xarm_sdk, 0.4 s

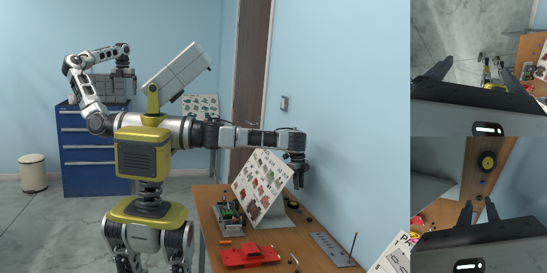R 353 -592 139, -13 -14 -98, 77 -64 -1, 29. L 420 312 518, 0 0 -100, 0 -100 0, 110. Base. Camera -975 -392 721, 94 18 -27, 20 -98 4
right.set_servo_cartesian([353.1, -591.9, 139.4, -179.7, 11.1, 50.3])
right.set_gripper_position(222)
left.set_servo_cartesian([420.1, 312.5, 518.5, 180.0, 0.0, 0.0])
left.set_gripper_position(850)
base.move(0.0, 0.0, 0.0)

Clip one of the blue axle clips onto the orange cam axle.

right.set_servo_cartesian([353.3, -595.9, 75.9, -179.8, 12.6, 41.4])
left.set_servo_cartesian([420.2, 312.5, 518.4, 180.0, 0.0, 0.0])
